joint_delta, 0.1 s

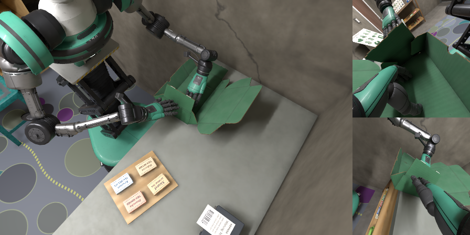R joints 24 29 -39 111 57 -68 -30, 397 -9 862, 2 10 -100, 27 96 10, 28, tips 56 104 74, 26 144 96, 5 151 104, -18 145 97, -40 123 85. L joints 18 28 -9 92 65 -88 -71, 445 208 817, 2 -1 -100, -12 99 -1, 76, tips 16 -2 124, 21 -93 126, 5 -93 125, -13 -94 121, -27 -95 107. Torso joints 298. Base. Camera 754 -345 1755, -28 38 -88, 80 61 1

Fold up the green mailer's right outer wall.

R495509507503505504497502t500499500i500499500m501505495r500500500l499500500 L502499499497499501498501t499501500i500500500m500500501r500500500l500500500 B500500500
